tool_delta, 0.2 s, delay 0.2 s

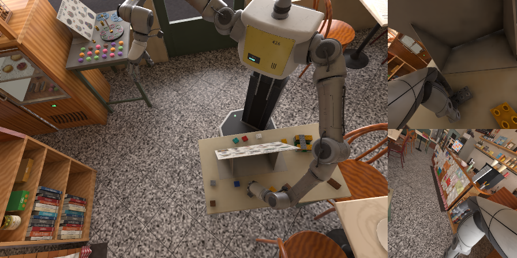R -318 714 698, 0 100 0, -58 0 -82, 104, tips 9 -10 133, 25 112 135, 6 113 135, -11 113 131. L 224 1257 222, 0 100 0, 71 0 -70, 5, tips 17 -35 123, 18 -67 124, 7 -47 80, -11 -44 71. Base. Camera 1268, -10 88 46, 99 11 0

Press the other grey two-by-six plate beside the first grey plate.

R500500500m500500500 L500500500500500500495t501494498i501506498m500500497r500500498 B500500500
